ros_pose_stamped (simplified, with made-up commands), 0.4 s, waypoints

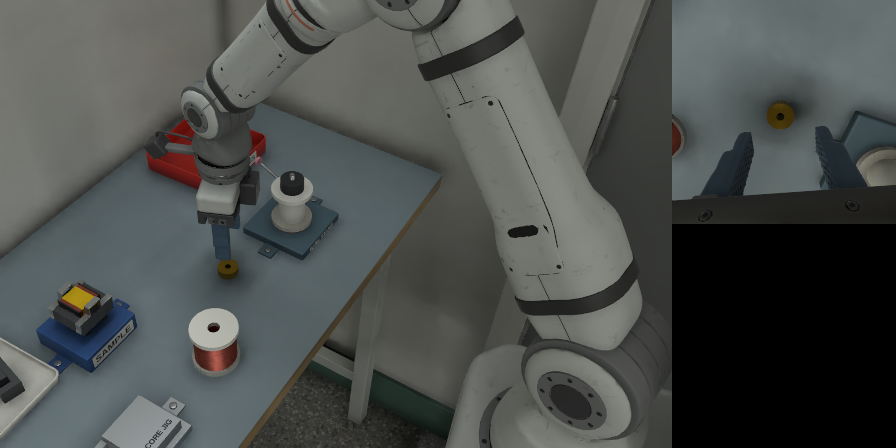R 536 -174 76, 0 0 -100, 23 -97 0, 52. Base. Camera 188 480 821, 20 -69 -70, -94 -33 5
pose: {position: {x: 0.5362, y: -0.1737, z: 0.0759}, orientation: {x: -0.993, y: -0.116, z: 0.002, w: 0.001}}
gripper: {position: 0.0519}
base: {forward: 0.0000, left: 0.0000, turn_left: 0.000}

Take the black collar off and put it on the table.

pose: {position: {x: 0.5136, y: -0.2339, z: 0.1419}, orientation: {x: -1.000, y: 0.006, z: 0.001, w: 0.001}}
base: {forward: -0.0002, left: 0.0000, turn_left: 0.000}
